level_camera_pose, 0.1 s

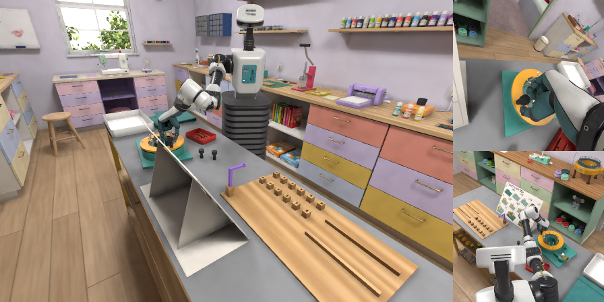R -241 383 865, 2 100 -3, -99 2 13, 21, tips 14 21 124, 15 70 125, 7 45 65, -10 42 58, -22 41 52. Base. Camera 504, 0 46 89, 100 -1 0
R440596466502600497401502513021t500500500i500500500m500500500r500500500l500500500 B500500500

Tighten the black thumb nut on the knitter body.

R440596466502600498401502513022t501500500i500502500m500500506r500499506l500499504
